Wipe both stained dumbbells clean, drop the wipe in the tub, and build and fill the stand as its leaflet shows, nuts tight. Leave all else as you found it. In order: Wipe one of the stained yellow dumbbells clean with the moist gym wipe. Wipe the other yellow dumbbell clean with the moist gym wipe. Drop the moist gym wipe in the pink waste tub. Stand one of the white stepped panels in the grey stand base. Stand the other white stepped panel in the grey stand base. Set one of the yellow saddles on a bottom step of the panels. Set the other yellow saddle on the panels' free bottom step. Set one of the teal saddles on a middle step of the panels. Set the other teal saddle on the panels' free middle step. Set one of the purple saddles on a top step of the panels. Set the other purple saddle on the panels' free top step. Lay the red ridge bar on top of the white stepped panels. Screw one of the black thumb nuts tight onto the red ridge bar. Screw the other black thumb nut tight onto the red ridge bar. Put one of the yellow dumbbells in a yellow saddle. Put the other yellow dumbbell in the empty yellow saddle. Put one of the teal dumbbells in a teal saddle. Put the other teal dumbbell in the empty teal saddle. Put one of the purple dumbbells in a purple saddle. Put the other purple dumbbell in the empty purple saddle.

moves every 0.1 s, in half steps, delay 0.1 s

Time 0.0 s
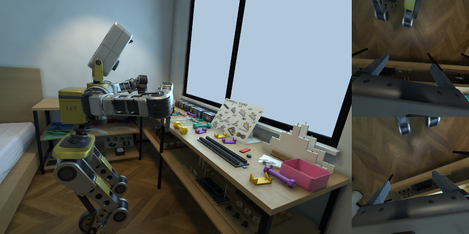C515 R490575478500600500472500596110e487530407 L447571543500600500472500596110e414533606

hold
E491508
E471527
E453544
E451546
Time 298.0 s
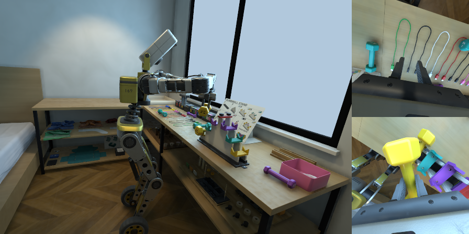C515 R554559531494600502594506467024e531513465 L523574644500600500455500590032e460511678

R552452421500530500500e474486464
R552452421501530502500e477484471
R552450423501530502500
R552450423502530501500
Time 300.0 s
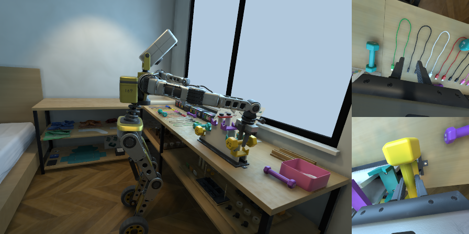C515 R595589470495599511541512410024e526525457 L524574644500600500455500590032e460511678

Re500500500
hold
hold
hold
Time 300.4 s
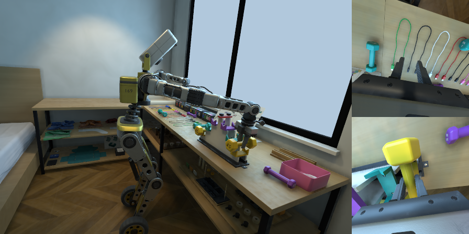C515 R595591470495599511541512410024e526526458 L523574644500600500455500590032e460511678

R498490501
hold
R498490499
R499498502
R501508502
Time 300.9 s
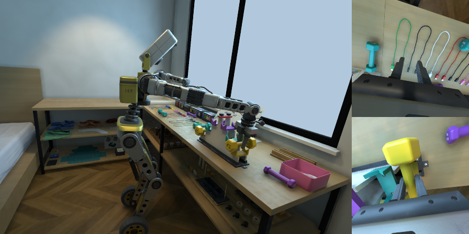C515 R595591470495599511541512410024e526526457 L523574644500600500455500590032e460511678

R501510502
R499510502498502499500
R498508501
R498508499500500500500
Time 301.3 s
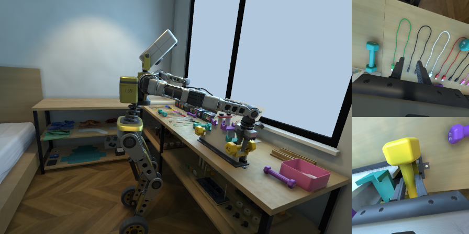C515 R595596471495599510540512409024e527528459 L523574644500600500455500590032e460511678

R500500500
hold
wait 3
R498488501
hold
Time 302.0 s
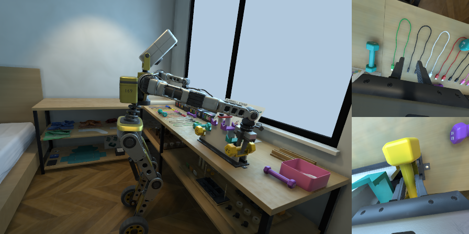C515 R595598471495599511541512409024e527529459 L523574644500600500455500590032e460511678

hold
R498498499500500500510
R498498499500500500507
hold
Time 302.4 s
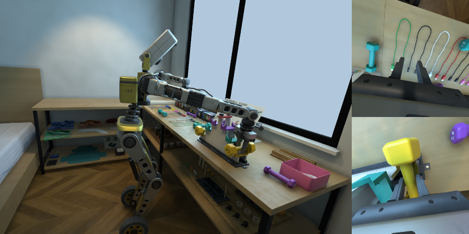C515 R595597471495599511541512409034e527529459 L523574644500600500455500590032e460511678

hold
R498504499
hold
hold
hold
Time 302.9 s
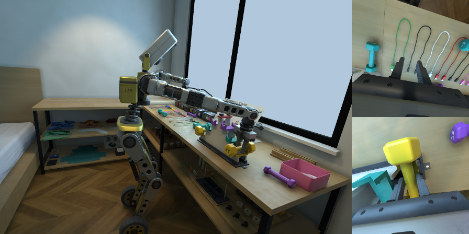C515 R595598471495599511541512409031e527529459 L523574644500600500455500590032e460511678

hold
hold
R501500498
hold
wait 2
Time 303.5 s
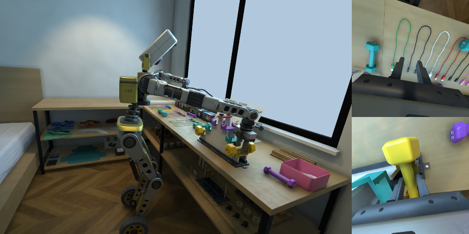C515 R595598470495599511541512409031e527529459 L523574644500600500455500590032e460511678

R502486499
R503468497
R503448497
R503436497
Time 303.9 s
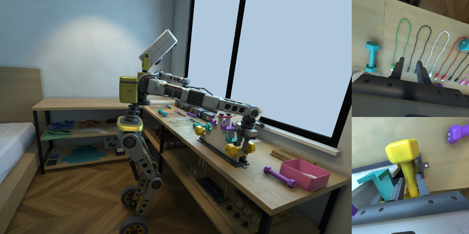C515 R595593470495599511541512409031e527528459 L523574644500600500455500590032e460511678

R503426497
R500422500
R499420502
R500420500
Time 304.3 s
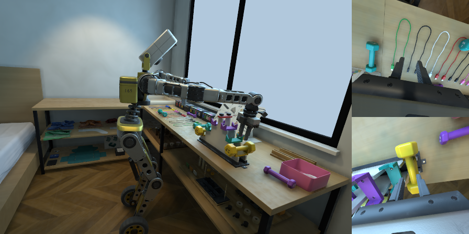C515 R596576470495599511541512409031e527522457 L523574644500600500455500590032e460511678

R500420500
R500424500
R500440500e502468509
R500460500
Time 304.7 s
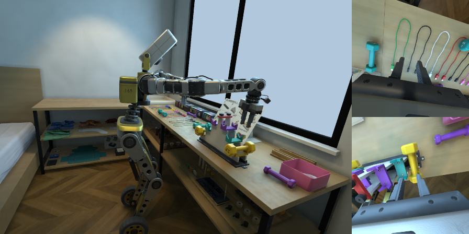C515 R596559470495599511541512409031e527515458 L523574644500600500455500590032e460511678

R500480500
hold
R500500500
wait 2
B500500504
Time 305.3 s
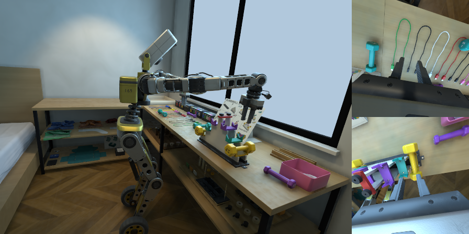C515 R596555470495599511541512409031e527512459 L523574644500600500455500590032e460511678

B500500511
B500500520
B500500528
R501500502 L498500501 B500500535
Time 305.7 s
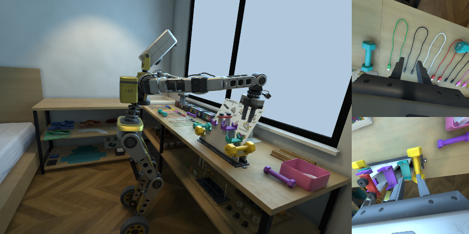C515 R599555477495599511545512411031e530512462 L519574647500600500452500587032e456511679

B500500542
B500500549
R499498502 B500500555
B500500561
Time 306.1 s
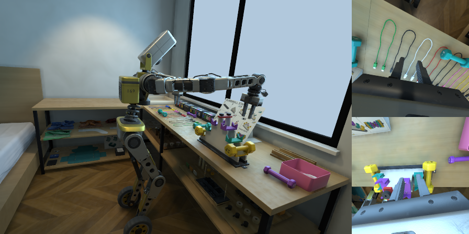C515 R608555500493599510556512418031e541512475 L505574658500600500440500580032e439511680

R501500503 B500500566
L499500502 B500500570
B500500574
B500500577
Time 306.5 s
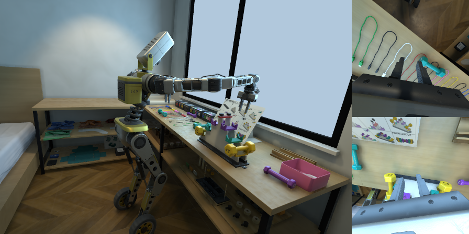C515 R615555536491599508572512432031e554512497 L481574669500600500425500566032e413511677

B500500579
B500500580
B500500581
B500500580
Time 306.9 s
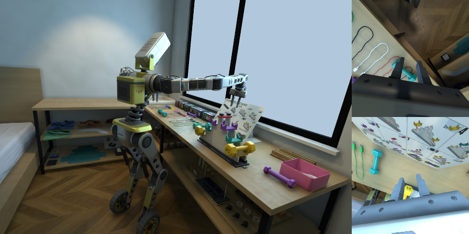C515 R613555580489599505587512452031e564512527 L451574676500600500411500545032e383511667

B500500579
B500500577
B500500574
B500500571
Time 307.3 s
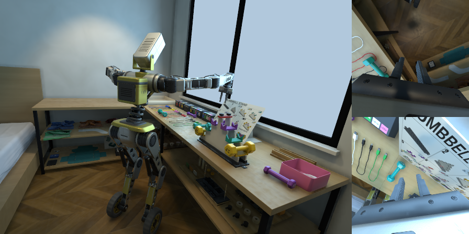C515 R601555621488599503596512474031e566512558 L420574675500600500403500522032e357511650

B500500567
B500500562
B500500556
B500500549
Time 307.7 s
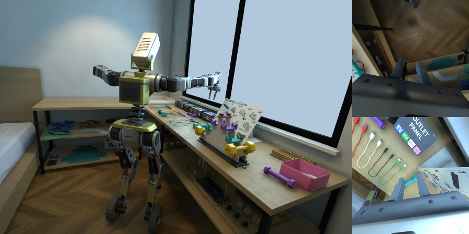C515 R584555652488599500599512494031e562512584 L396574668500600500400500502032e338511631

R502500498 L502500500 B500500543
B500500536
B500500528
B500500521
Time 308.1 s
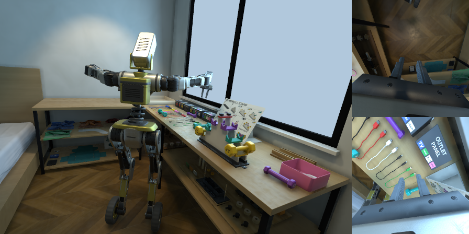C515 R570555669488599499599512506031e556512601 L381574662500600500401500490032e328511616

R502500500 B500500513
R502500498 L502500502
R502500498
hold
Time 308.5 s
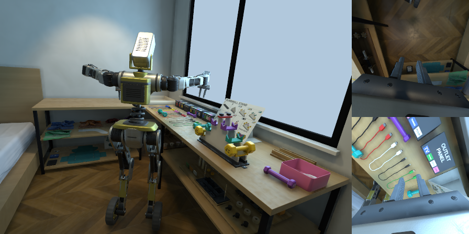C515 R566555673488599499599512510031e554512605 L378574660500600500401500486032e325511611

hold
hold
R484508505502498498500
R467516510504496498503
R445526515506494496500
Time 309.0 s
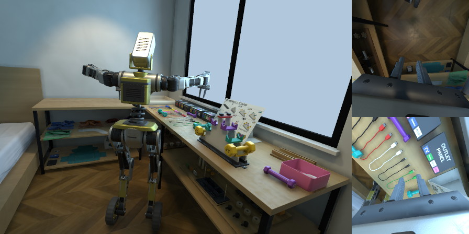C515 R565556674489599499599511510031e555512605 L378574660500600500401500486032e326511612

R427532521508492494500
R417538525510492493500
R414540527510492493500
R411540526510490493500
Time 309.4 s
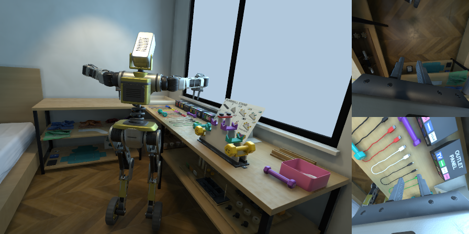C515 R550563678493600504599506516034e556515604 L378574660500600500401500486032e326511612

R409540526510490493503
R411540526510490493500
R412540528512490495500
R412540528512490495500
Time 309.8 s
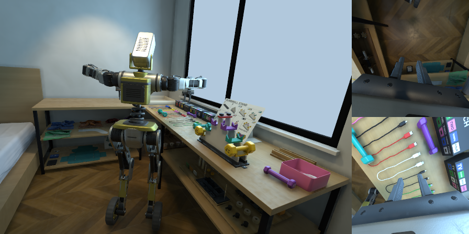C515 R530572684498599511597499524037e552518609 L378574660500600500401500486032e326511612

R411540526510490493500
R412540528510490493500e460508537
R410540528512490495504
R409538526512490495500
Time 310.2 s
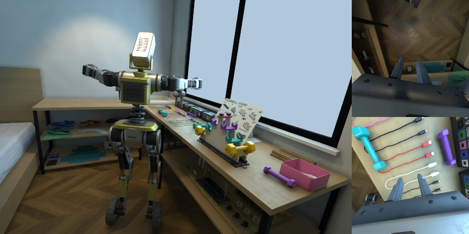C515 R510581690502598519595492531037e544521617 L378574660500600500401500486032e326511612

R411540526512490495500
R412540528512490495500
R412538528512490495500
R415536525512492497500
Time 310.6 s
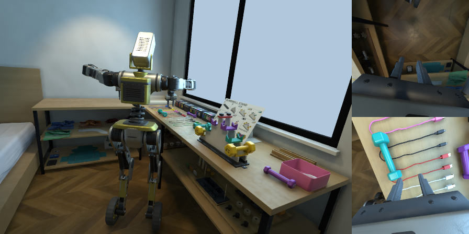C515 R490590696504596528592486537041e532525625 L378574660500600500401500486032e326511612

R421534523510492497503
R439526518508492498500
R459518513508494498500
R480510505
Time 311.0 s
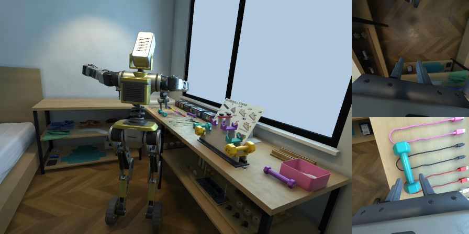C515 R473597701504594535589481542044e519530630 L378574660500600500401500486032e326511612

R494502502
hold
hold
R500500500
hold
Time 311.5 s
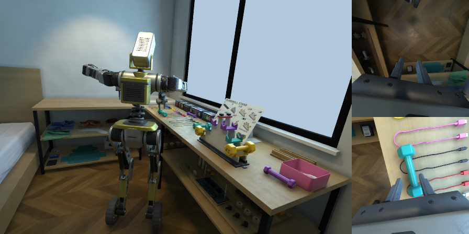C515 R471598702504593537588479542044e517530631 L378574660500600500401500486032e326511612

hold
R502516506
R503534514500502500500
R503550520
R504558524
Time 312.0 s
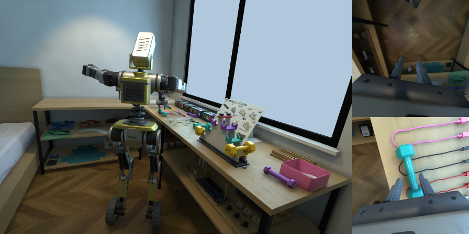C515 R471603704504593537589479541044e515533631 L378574660500600500401500486032e326511612

R503550520
R503534514500500500500
R500518506
hold
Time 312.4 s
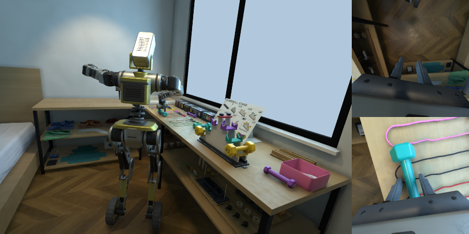C515 R472613708505593536589479541044e508539631 L378574660500600500401500486032e326511612

R500500500
R502500500500500500460
R502500502500500500460
R500500500500500500467
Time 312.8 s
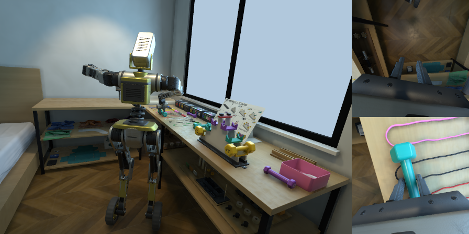C515 R472613708505593537589479542024e508539631 L378574660500600500401500486032e326511612

hold
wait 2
R498480500
R498458500
R500426504
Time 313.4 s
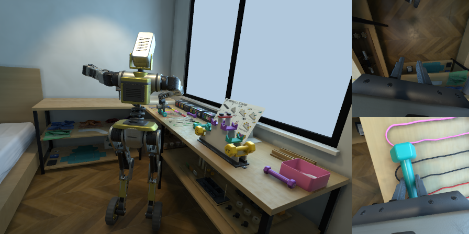C515 R472613707505593536589480542024e508539631 L378574660500600500401500486032e326511612

R500402502
R500396500
R498400500
R500404502
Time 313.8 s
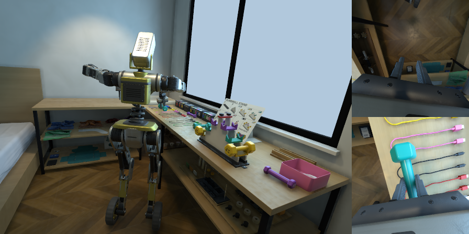C515 R472595708505593536589480542024e513530632 L378574660500600500401500486032e326511612

R500402502
R500402500
R498404498
R500404500e496450500
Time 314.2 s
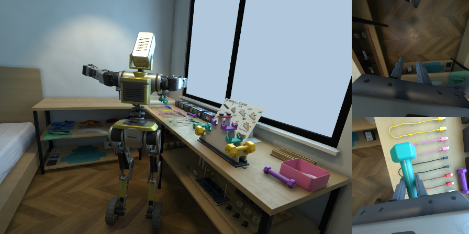C515 R472576708505593536589480542024e515520632 L378574660500600500401500486032e326511612

R500404500e496448496
R500404500
R498408500
R498426498
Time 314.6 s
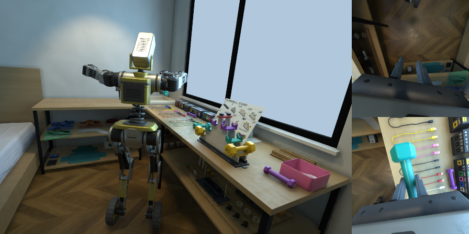C515 R472556708505593536589480542024e514510632 L378574660500600500401500486032e326511612

R500446498
R500470498
R500486500
hold
